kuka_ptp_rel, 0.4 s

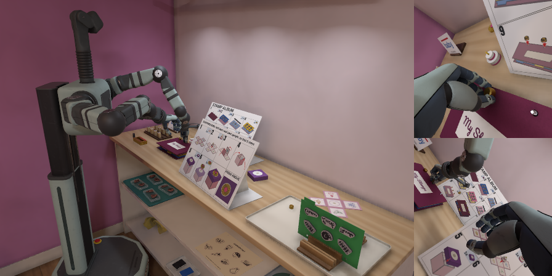R joints 93 54 94 134 42 21 -68, 439 -44 238, 22 26 -94, 60 72 34, 25, tips 13 21 104, 18 58 105, 3 58 105, -10 58 102. L joints 111 4 13 90 54 -17 78, 489 324 50, 0 1 -100, 9 -100 -1, 6, tips 12 -33 105, 19 -57 108, 2 -46 104, -8 -34 56. Torso joints 776. Base. Camera 549 -1401 690, 4 94 -34, 100 -4 0

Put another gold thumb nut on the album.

R: PTP_REL {A1 -0.03, A2 0.02, A3 0.00, A4 -0.05, A5 -0.04, A6 -0.05, A7 -0.06}
R: GRIP(25.2)
L: PTP_REL {A1 6.21, A2 2.79, A3 -7.48, A4 17.25, A5 -16.49, A6 30.11, A7 -25.50}
L: GRIP(0.0)
